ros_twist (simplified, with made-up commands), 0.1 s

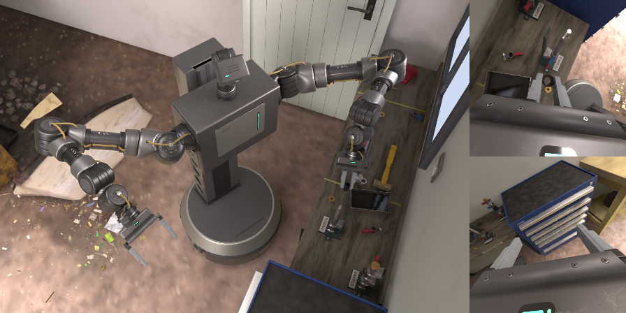R 353 -466 334, 83 20 -53, 20 -98 -5, 110. L 484 229 191, 35 -37 -86, -72 -69 0, 21. Base. Camera 891 -504 1560, -46 29 -84, 57 82 -4

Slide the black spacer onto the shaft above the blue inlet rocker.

right_twist: {linear: {x: 0.000, y: 0.000, z: 0.000}, angular: {x: 0.00, y: 0.00, z: 0.00}}
right_gripper: {position: 0.110}
left_twist: {linear: {x: 0.054, y: -0.125, z: 0.137}, angular: {x: -0.04, y: 0.04, z: 0.73}}
left_gripper: {position: 0.016}
cmd_vel: {linear: {x: 0.000, y: 0.000}, angular: {z: 0.00}}
